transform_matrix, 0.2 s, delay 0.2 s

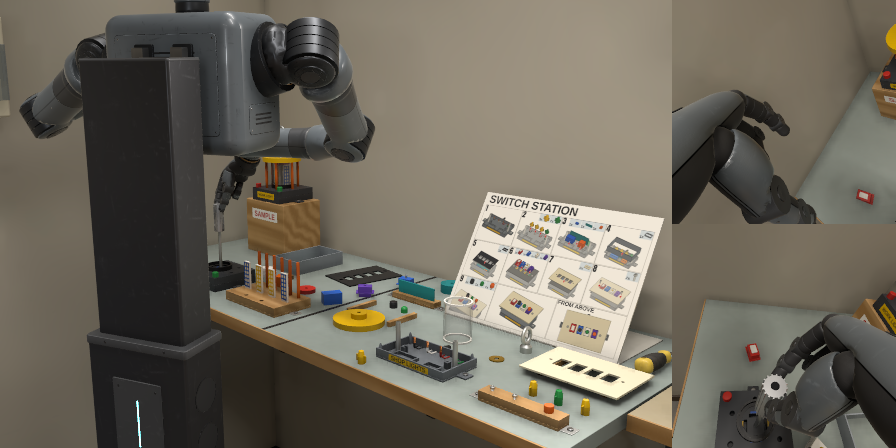R 490 244 205, -28 21 -94, 76 65 -8, 10, tips 17 27 123, 25 63 125, 6 45 64, -14 43 57. L 512 385 440, 1 -1 -100, -78 -63 0, 52, tips 17 0 123, 28 -93 125, 6 -44 75, -13 -40 66. Base. Camera -1151 -834 581, 89 41 -21, 42 -91 -1
right matrix: -0.594 0.755 -0.277 0.490 0.730 0.650 0.209 0.244 0.338 -0.078 -0.938 0.205; gripper: 0.010; thumb: 0.017 0.027 0.123; index: 0.025 0.063 0.125; middle: 0.006 0.045 0.064; ring: -0.014 0.043 0.057
left matrix: 0.630 -0.776 0.007 0.512 -0.776 -0.630 -0.008 0.385 0.010 0.000 -1.000 0.440; gripper: 0.052; thumb: 0.017 0.000 0.123; index: 0.028 -0.093 0.125; middle: 0.006 -0.044 0.075; ring: -0.013 -0.040 0.066
base: 0.000 0.000 0.000

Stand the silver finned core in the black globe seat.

right matrix: -0.594 0.755 -0.276 0.491 0.729 0.651 0.211 0.244 0.339 -0.076 -0.938 0.142; gripper: 0.000; thumb: 0.020 0.040 0.120; index: 0.024 0.050 0.121; middle: 0.006 0.044 0.064; ring: -0.013 0.042 0.057
left matrix: 0.630 -0.776 0.007 0.512 -0.776 -0.630 -0.008 0.385 0.010 -0.001 -1.000 0.440; ring: -0.013 -0.041 0.066
